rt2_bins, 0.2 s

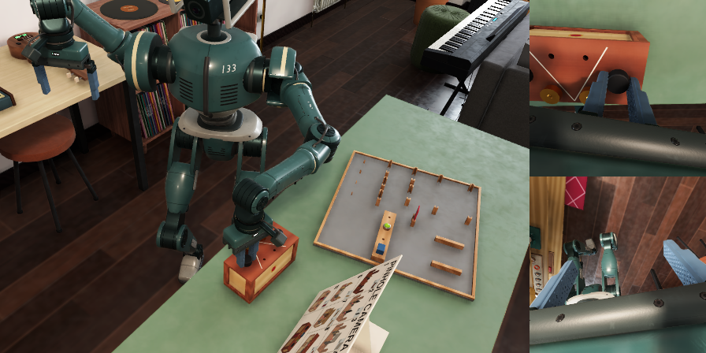R 393 -276 395, 0 0 -100, 0 -100 0, 110. L 598 189 113, 0 0 -100, 72 -70 0, 25. Base. Camera 1289 248 976, -76 -4 -65, -11 99 7

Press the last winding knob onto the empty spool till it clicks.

0 128 128 128 128 128 128 0 128 128 125 128 128 128 255 128 128 128
